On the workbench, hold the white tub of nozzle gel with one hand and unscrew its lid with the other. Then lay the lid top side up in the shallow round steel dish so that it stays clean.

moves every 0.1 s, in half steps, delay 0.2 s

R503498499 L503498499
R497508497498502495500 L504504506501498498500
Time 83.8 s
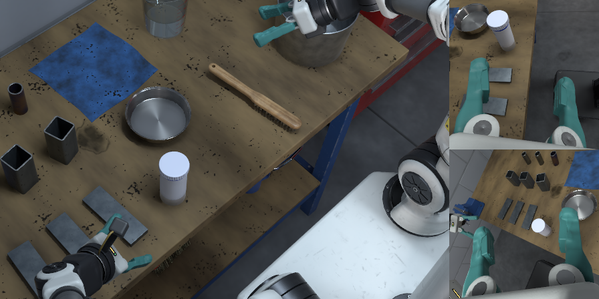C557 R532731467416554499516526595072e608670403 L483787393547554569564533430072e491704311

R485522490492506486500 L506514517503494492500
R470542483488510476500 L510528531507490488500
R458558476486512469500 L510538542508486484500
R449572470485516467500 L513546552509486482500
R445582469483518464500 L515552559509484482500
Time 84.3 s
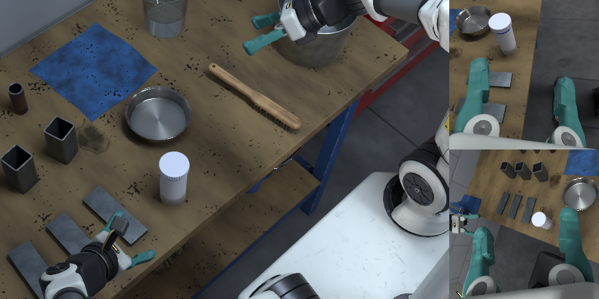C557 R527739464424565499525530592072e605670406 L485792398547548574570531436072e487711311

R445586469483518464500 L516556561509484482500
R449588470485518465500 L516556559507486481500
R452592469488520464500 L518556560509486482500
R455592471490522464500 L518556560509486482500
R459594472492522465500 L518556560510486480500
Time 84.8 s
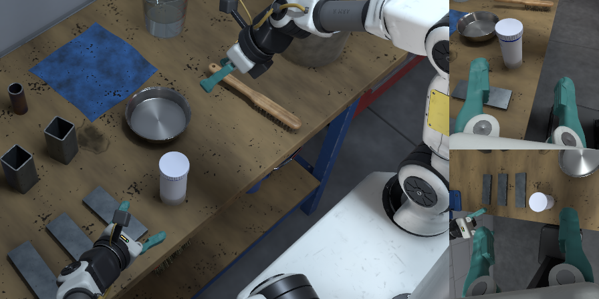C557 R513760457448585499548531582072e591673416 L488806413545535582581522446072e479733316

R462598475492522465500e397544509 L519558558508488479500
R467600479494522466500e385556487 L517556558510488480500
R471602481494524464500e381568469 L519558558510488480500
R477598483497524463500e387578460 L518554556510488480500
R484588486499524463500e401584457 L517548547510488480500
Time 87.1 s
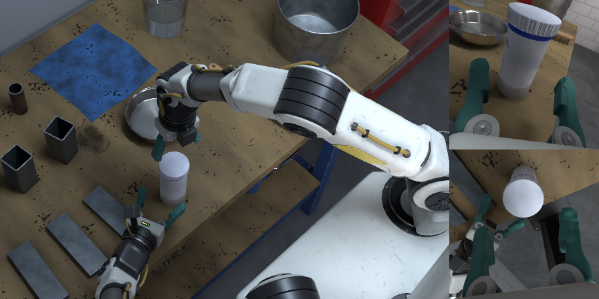C557 R500802449500600500588500547072e547703407 L496831440537509592593500463072e484773335

R504498501500604500500 L525508554
R504498500500606500500 L518504537500500500460
R505498498500604500500 L511500521502500501460
R503498499500604500500e492514486 L507498511502500501460
R503500499500604500500
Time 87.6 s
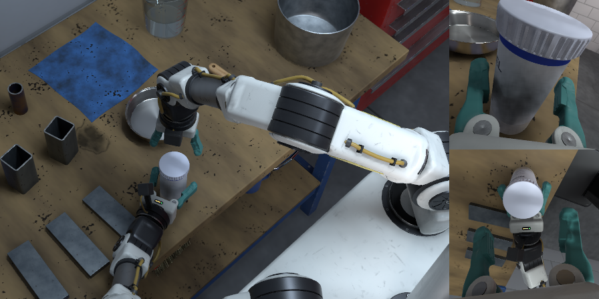C557 R500802450500600500593500464072e545706401 L502833453538509592593500462072e487778345

R504500501500606500500 L504498501
R504500500500604500500 L504500501500500500460
R504498501500606500500 L504500501499500502490
R504498501499606502500 L504500500499500502490
R504498501499604502500 L504500500500500500490
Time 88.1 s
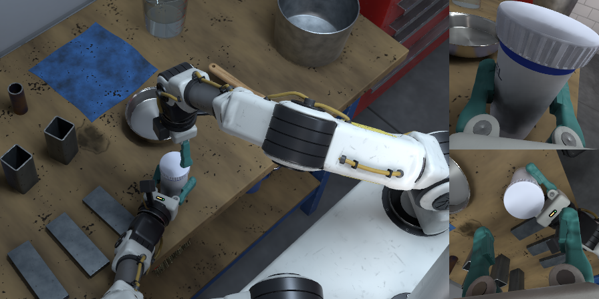C557 R500802450500600500530500405072e543710396 L502833454538508592593500462058e487778346

R504500501500592500500
R504498501500578500500
R503498499500546500500
R503498499
hold
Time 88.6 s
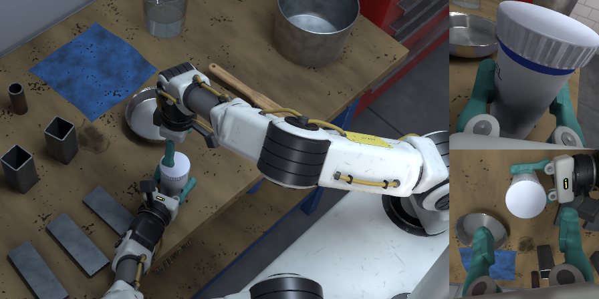C557 R500802450500600500454500411072e542714393 L502833454538508592593500462058e487778346

R504498501500500500500
hold
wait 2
R503524499
R502552501
R502574501499500502500
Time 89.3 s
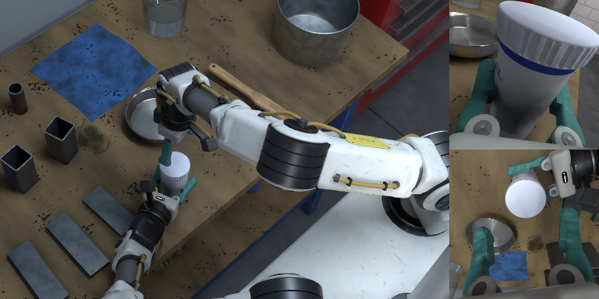C557 R500802450500600500451500413072e542715393 L502833454538508592593500462058e487778346

R502578501 L502500501
R503564499e489534519
R504546500
R503522499
hold
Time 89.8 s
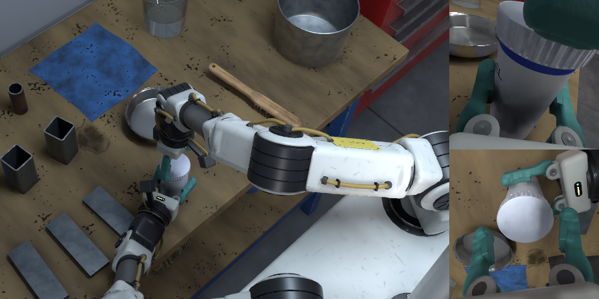C557 R500819450500600500451500413072e539724397 L502833454538508592593500462058e487778346

hold
R504498501500500500460
R504498501500500500460
R504498501500500500460
hold
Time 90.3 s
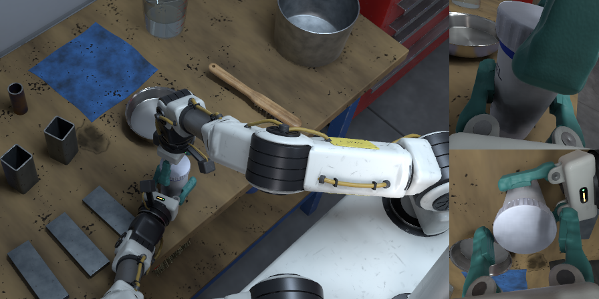C557 R500821450500600500451500413072e539725397 L502833454538508592593500462058e487778346

hold
R504500501500500500460
R504500501500496500490
R504498501500472500490
R504498501500442500490
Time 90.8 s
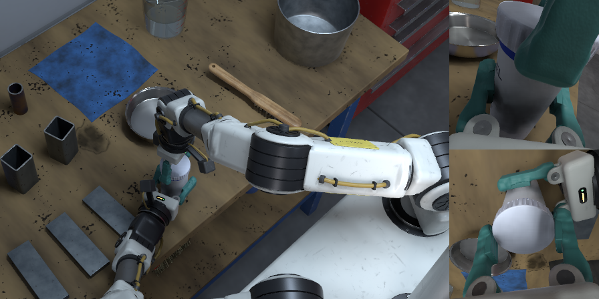C557 R500821450500600500451500413061e539725397 L502833454537508592593500462058e487778346

R502498501500412500500
R502498501500392500500 L503500499499502502500
R504498501500386500500
R504498501499384502500
R502498501501384503500e504482525
